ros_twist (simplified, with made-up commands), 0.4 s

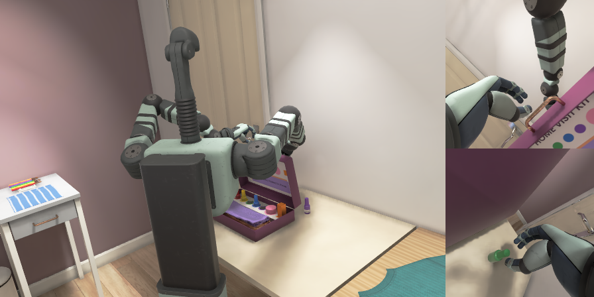R 615 -156 99, -1 0 -100, 44 90 0, 31, tips 13 18 104, 20 61 105, 5 61 105, -8 34 55. L 453 -108 339, 58 -42 -70, -57 40 -71, 14, tips 13 -26 104, 20 -53 105, 5 -53 105, -9 -34 56. Base. Camera -1027 -455 798, 91 29 -30, 27 -96 -11

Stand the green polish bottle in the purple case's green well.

right_twist: {linear: {x: 0.000, y: 0.002, z: -0.081}, angular: {x: 0.01, y: 0.00, z: 0.07}}
right_gripper: {position: 0.023}
right_thumb: {thumb_x: 0.002, thumb_y: 0.014, thumb_z: -0.003}
right_index: {index_x: 0.000, index_y: -0.008, index_z: -0.001}
right_middle: {middle_x: 0.000, middle_y: -0.009, middle_z: -0.002}
right_ring: {ring_x: -0.003, ring_y: 0.000, ring_z: 0.000}
left_twist: {linear: {x: 0.001, y: 0.000, z: 0.000}, angular: {x: 0.00, y: 0.00, z: 0.00}}
left_gripper: {position: 0.014}
left_thumb: {thumb_x: 0.000, thumb_y: 0.000, thumb_z: 0.000}
left_index: {index_x: 0.000, index_y: 0.000, index_z: 0.000}
left_middle: {middle_x: 0.000, middle_y: 0.000, middle_z: 0.000}
left_ring: {ring_x: 0.000, ring_y: 0.000, ring_z: 0.000}
cmd_vel: {linear: {x: 0.000, y: 0.000}, angular: {z: 0.000}}
